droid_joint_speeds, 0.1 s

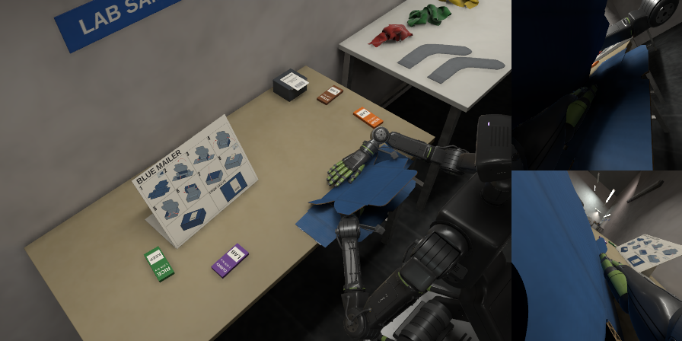R joints 40 22 -35 80 89 -71 -57, 497 -28 820, -3 40 -92, 12 91 39, 26, tips 53 108 68, 27 144 97, 5 153 102, -17 145 97, -40 123 85. L joints 10 36 -30 122 51 -50 -12, 397 60 802, 18 -33 -93, -56 74 -37, 30, tips 56 -104 75, 27 -143 97, 5 -153 102, -17 -144 97, -40 -124 84. Torso joints 369. Base. Camera -117 914 2186, 51 -40 -76, -68 -73 -7

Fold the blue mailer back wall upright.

[0.00, 0.00, 0.00, 0.00, 0.00, 0.00, 0.00, 0.45, -0.006, 0.004, 0.012, 0.000, 0.000, 0.000, 0.000, 0.000, 0.000, 0.000, 0.000, 0.000, 0.000, 0.000, 0.000, 0.00, 0.00, 0.00, 0.00, 0.00, 0.00, 0.00, 0.85, 0.000, 0.000, 0.000, -0.008, 0.006, 0.010, 0.000, 0.000, 0.000, 0.000, 0.000, 0.000, 0.000, 0.000, 0.000, 0.000, 0.000, 0.000, 0.00]
